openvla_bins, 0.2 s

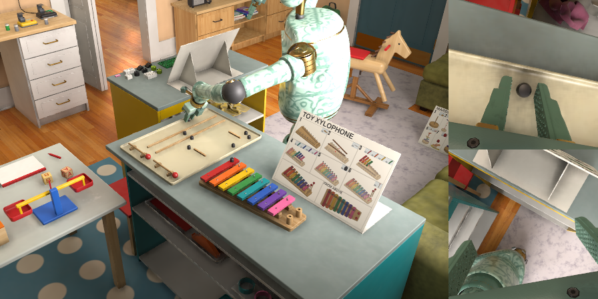R 132 -705 2430, -41 73 54, 10 -55 83, 110. L -168 -150 2238, -35 52 78, 72 -38 58, 26. Base. Camera 1127, 0 -84 -55

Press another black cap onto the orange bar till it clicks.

128 128 128 128 128 128 255 128 128 128 127 129 129 1 128 128 128
